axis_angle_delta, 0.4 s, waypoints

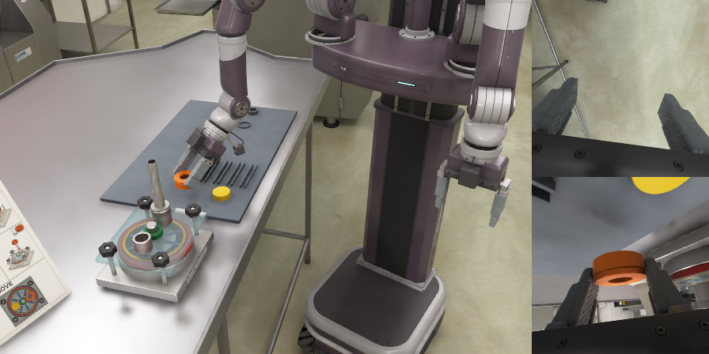R 492 -346 883, 66 -24 -71, 34 94 0, 55. L 377 311 993, 0 0 -100, 0 100 0, 94. Base. Camera 1243 497 1630, -65 -51 -56, -60 80 -3

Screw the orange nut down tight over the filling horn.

right position: 0.0 0.3 9.9; rotation: 0.08 -0.96 0.28 0.4; gripper: 4.5
left position: -0.1 0.0 0.0; rotation: -0.17 -0.98 -0.03 0.1
base: 0.0 0.0 0.0
